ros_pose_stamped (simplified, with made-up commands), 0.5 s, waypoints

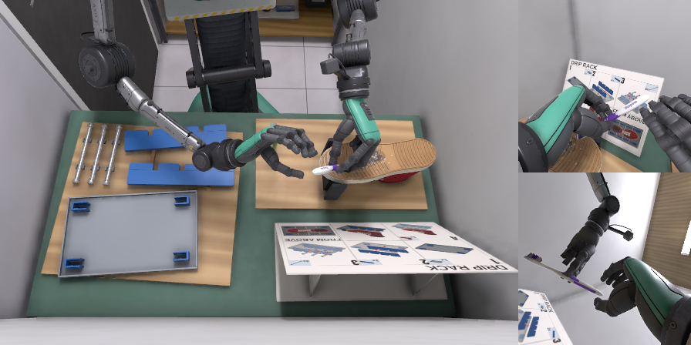R 538 93 274, 76 64 14, -53 48 70, 36, tips 15 22 124, 21 72 126, 4 73 125, -12 73 122, -27 75 110. L 543 174 238, 49 -49 -72, -82 -53 -20, 6, tips 14 -32 125, 23 -53 126, 6 -53 126, -10 -43 56, -22 -42 51. Base. Camera 782 -60 911, -35 9 -93, 19 98 3
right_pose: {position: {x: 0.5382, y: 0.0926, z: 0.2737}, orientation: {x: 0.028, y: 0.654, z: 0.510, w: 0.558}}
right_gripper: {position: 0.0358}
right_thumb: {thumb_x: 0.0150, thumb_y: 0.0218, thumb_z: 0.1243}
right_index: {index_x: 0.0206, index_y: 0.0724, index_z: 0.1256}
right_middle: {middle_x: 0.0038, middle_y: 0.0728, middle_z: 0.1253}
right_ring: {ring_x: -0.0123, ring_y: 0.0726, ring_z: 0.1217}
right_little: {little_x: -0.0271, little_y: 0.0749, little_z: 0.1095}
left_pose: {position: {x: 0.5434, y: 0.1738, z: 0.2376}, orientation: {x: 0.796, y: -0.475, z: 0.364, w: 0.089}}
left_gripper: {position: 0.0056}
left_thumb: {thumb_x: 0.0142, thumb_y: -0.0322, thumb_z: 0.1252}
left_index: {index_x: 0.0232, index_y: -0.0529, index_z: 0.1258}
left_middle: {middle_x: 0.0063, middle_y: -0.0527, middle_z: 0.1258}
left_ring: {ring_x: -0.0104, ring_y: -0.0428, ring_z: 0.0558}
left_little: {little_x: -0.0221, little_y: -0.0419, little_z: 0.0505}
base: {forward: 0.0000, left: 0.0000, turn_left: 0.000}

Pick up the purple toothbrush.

right_pose: {position: {x: 0.5366, y: 0.0958, z: 0.2646}, orientation: {x: 0.006, y: 0.637, z: 0.486, w: 0.598}}
right_gripper: {position: 0.0359}
right_thumb: {thumb_x: 0.0149, thumb_y: 0.0217, thumb_z: 0.1244}
right_index: {index_x: 0.0206, index_y: 0.0725, index_z: 0.1258}
right_middle: {middle_x: 0.0038, middle_y: 0.0727, middle_z: 0.1255}
right_ring: {ring_x: -0.0123, ring_y: 0.0725, ring_z: 0.1218}
left_pose: {position: {x: 0.5684, y: 0.1480, z: 0.2462}, orientation: {x: 0.792, y: -0.439, z: 0.412, w: 0.097}}
left_gripper: {position: 0.0000}
left_thumb: {thumb_x: 0.0171, thumb_y: -0.0586, thumb_z: 0.1151}
left_index: {index_x: 0.0210, index_y: -0.0419, index_z: 0.1212}
left_middle: {middle_x: 0.0053, middle_y: -0.0416, middle_z: 0.1202}
left_ring: {ring_x: -0.0106, ring_y: -0.0431, ring_z: 0.0557}
left_little: {little_x: -0.0214, little_y: -0.0410, little_z: 0.0509}
base: {forward: -0.0001, left: 0.0003, turn_left: 0.000}
